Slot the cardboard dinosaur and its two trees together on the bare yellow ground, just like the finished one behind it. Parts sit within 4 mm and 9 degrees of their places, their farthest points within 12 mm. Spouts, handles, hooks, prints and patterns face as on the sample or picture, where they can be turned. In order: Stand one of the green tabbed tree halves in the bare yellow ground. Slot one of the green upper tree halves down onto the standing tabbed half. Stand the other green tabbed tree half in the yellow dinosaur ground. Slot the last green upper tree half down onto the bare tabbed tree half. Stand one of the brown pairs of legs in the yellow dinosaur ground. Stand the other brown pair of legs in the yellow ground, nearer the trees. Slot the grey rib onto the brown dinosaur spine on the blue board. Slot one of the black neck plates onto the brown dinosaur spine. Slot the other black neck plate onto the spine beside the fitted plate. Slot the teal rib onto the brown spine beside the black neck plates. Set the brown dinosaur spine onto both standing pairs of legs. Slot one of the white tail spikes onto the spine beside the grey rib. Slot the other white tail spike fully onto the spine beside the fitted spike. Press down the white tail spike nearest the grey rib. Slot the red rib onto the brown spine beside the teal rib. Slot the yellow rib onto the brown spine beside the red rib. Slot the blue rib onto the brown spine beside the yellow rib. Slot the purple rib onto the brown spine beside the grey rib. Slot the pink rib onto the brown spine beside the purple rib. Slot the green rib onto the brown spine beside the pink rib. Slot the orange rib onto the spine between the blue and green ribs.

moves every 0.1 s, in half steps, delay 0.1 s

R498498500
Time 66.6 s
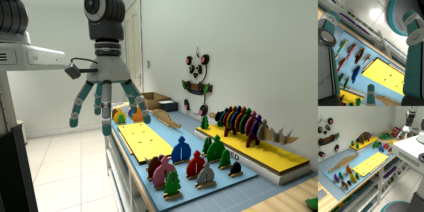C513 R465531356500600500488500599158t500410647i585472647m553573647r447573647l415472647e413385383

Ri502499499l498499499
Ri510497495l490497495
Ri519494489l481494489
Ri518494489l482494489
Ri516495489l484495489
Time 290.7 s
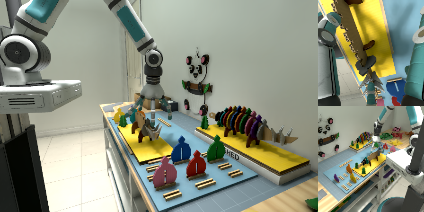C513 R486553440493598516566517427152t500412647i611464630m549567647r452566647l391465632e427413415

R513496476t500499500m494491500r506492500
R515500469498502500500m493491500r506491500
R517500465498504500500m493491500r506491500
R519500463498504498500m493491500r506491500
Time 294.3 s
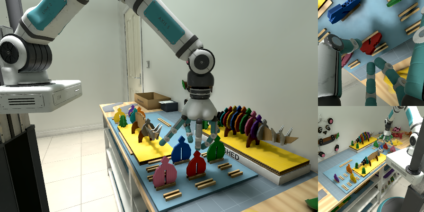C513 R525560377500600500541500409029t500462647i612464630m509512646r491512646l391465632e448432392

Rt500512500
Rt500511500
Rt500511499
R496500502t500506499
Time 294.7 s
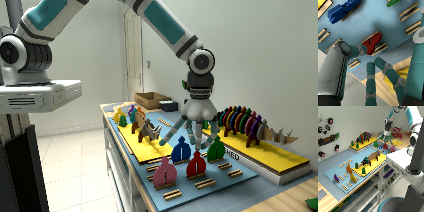C513 R525560377500600500541500409019t500477647i612464630m509512646r491512646l391465632e448432392

Rt500505500
R498498500t500506497i499500500m496494497r504494497l498499498
Rt500501500i501500499m500500501r501500500l497499497
Rt500502499m499499499r501499499
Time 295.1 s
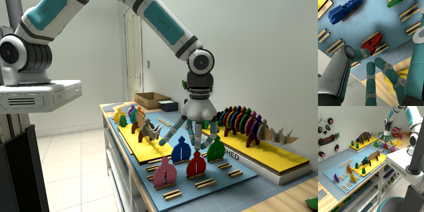C513 R525560377500600500541500409012t500485646i611464631m508511646r492511646l391465632e448432392

R498504500498500502500t500499502m502503501r499503501l496499496
R500510500i504499496
R500516500
R498518500
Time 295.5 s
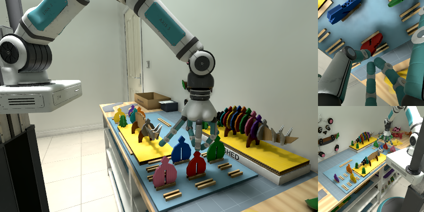C513 R525562377499600500541500409013t500485646i610464631m509512646r492512646l390465632e449433392

R498518500
R498516500t500503500i502499498m499499501r500499501l497499497
R498510498t500506500m497496501r502496501
R498504498m497496500
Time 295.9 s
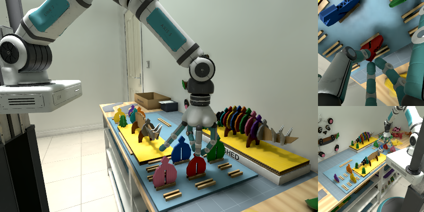C513 R525566377499600500541500409013t500486647i611464631m509512647r492512646l390465632e451435392

Rt500506499m496495499r504495499
Rt500501500m496495500r503496500
Rt500510494i500500499m494492494r506492494l498499498
R498500500t500518488i497501502m490486489r510486489l501500501
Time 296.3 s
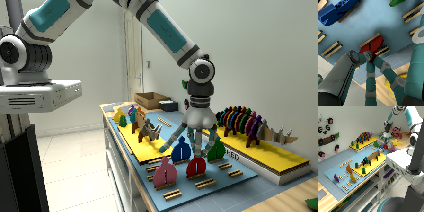C513 R525566377500600500541500409006t500490648i611464631m507509648r493509648l390465632e451435392

Rt500524482i495502505m487483484r514483484l504501503
Ri495502504r513483485l506502505
R498494500t500523484i496501503m487483486l506502505
R498486500t500522485i496501503l506502505
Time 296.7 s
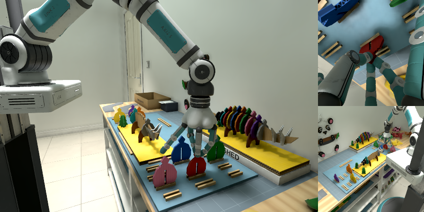C513 R525567377499600500541500409002t500492646i605466636m506508647r494508647l394466635e451436392

R498474500i494502504l504501503
R498452500
R496428500
R492406508t500522484i497501502m488482485
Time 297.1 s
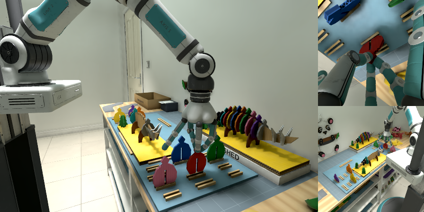C513 R525561377500600500541500409002t500492646i599468641m506508647r494508647l399467639e449432392

R487398520500492500500i497501502
R473406541500470502500
R460422557500448502500
R452442570500436500500
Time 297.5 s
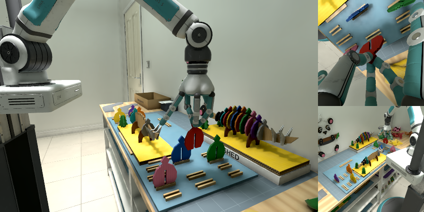C513 R522541382500600499550500413002t500492646i595469643m506508647r494508647l400467640e438421396

R450460574500432500500
R450474574502428502500
R452484570502426502500
R454490568500426500500
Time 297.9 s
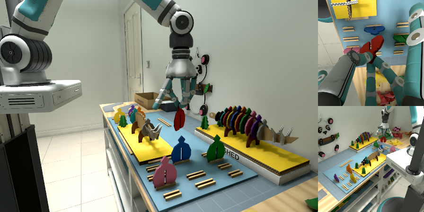C513 R512531398500600499586500449002t500492646i595469643m506508647r494508647l400467640e427412403

R456492565500428500500
R456494563500426502500
R456498563502426502500
R458498563502426500500
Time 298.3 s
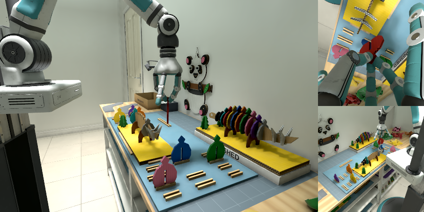C513 R502529413500600499600500504002t500492646i595469643m506508647r494508647l400467640e419408408

R458498561500426500500
R456498559500426502500
R458498561502426502500
R458498561502426500500
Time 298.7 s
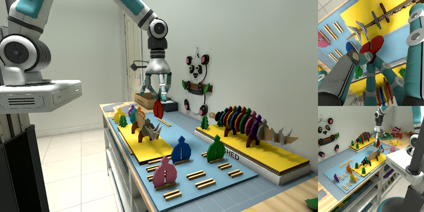C513 R493529427500600499582501557002t500492646i595469643m506508647r494508647l400467640e413406412

R456496563502426500500
R454496566500426500500
R454498568500426500500
R450498570502428502500
